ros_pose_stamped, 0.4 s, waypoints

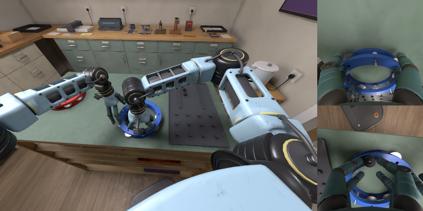R 377 -76 57, 0 0 -100, 42 91 0, 28, tips 18 -22 131, 19 22 131, -19 22 131, -19 -22 131. L 517 -12 48, -13 -17 -98, 79 -61 0, 112, tips 19 66 131, 19 -66 131, -19 -66 131, -19 65 131. Base. Head -26 49. Camera 120 -34 497, 59 -29 -76, -44 -90 0
right_pose: {position: {x: 0.3773, y: -0.0762, z: 0.0570}, orientation: {x: 0.215, y: 0.977, z: 0.000, w: 0.002}}
right_gripper: {position: 0.0284}
right_thumb: {thumb_x: 0.0184, thumb_y: -0.0225, thumb_z: 0.1309}
right_index: {index_x: 0.0186, index_y: 0.0222, index_z: 0.1308}
right_middle: {middle_x: -0.0186, middle_y: 0.0220, middle_z: 0.1308}
right_ring: {ring_x: -0.0186, ring_y: -0.0220, ring_z: 0.1308}
left_pose: {position: {x: 0.5169, y: -0.0125, z: 0.0477}, orientation: {x: 0.892, y: 0.439, z: -0.095, w: 0.049}}
left_gripper: {position: 0.1117}
left_thumb: {thumb_x: 0.0186, thumb_y: 0.0661, thumb_z: 0.1310}
left_index: {index_x: 0.0186, index_y: -0.0661, index_z: 0.1310}
left_middle: {middle_x: -0.0186, middle_y: -0.0656, middle_z: 0.1314}
left_ring: {ring_x: -0.0186, ring_y: 0.0655, ring_z: 0.1315}
base: {forward: 0.0000, left: 0.0000, turn_left: 0.000}
head: {pan: -0.460, tilt: 0.856}

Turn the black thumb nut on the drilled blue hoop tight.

right_pose: {position: {x: 0.3795, y: -0.0770, z: 0.0556}, orientation: {x: 0.213, y: 0.977, z: 0.000, w: 0.001}}
right_gripper: {position: 0.0204}
right_thumb: {thumb_x: 0.0184, thumb_y: -0.0175, thumb_z: 0.1309}
right_index: {index_x: 0.0186, index_y: 0.0181, index_z: 0.1308}
right_middle: {middle_x: -0.0186, middle_y: 0.0180, middle_z: 0.1308}
right_ring: {ring_x: -0.0186, ring_y: -0.0180, ring_z: 0.1308}
left_pose: {position: {x: 0.5176, y: -0.0124, z: 0.0364}, orientation: {x: 0.892, y: 0.441, z: -0.089, w: 0.044}}
left_middle: {middle_x: -0.0186, middle_y: -0.0427, middle_z: 0.1373}
left_ring: {ring_x: -0.0186, ring_y: 0.0495, ring_z: 0.1355}
